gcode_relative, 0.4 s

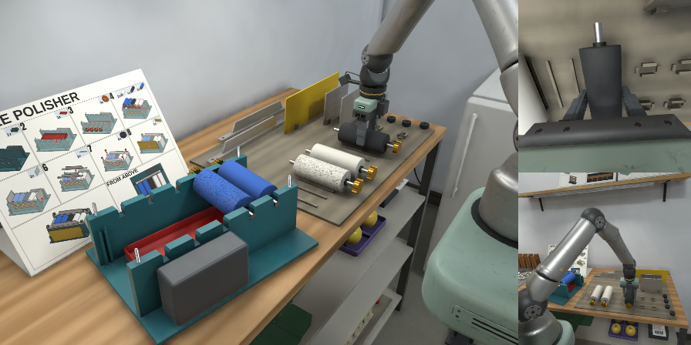R 466 -311 869, 0 0 -100, 0 -100 0, 55. Base. Camera 35 725 1408, 53 -67 -52, -79 -61 0

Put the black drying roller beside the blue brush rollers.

G91 G1 X6.0 Y49.5 Z57.1 A0.7 B4.3 C11.5 S45.4
